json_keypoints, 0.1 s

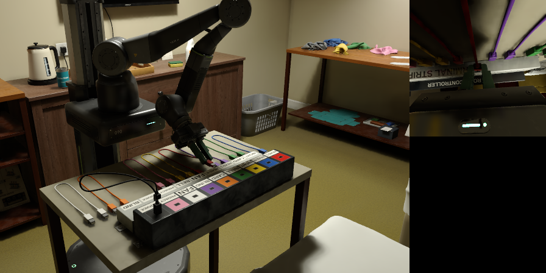R 422 97 37, 80 3 -60, -2 100 2, 15. Base. Camera 1253 -632 566, -70 61 -38, 66 75 0
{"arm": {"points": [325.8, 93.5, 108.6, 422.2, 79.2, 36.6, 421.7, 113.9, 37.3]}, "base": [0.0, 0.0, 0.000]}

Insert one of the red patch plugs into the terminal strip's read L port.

{"arm": {"points": [336.7, 107.5, 156.0, 423.0, 107.0, 72.0, 422.9, 126.9, 74.2]}}
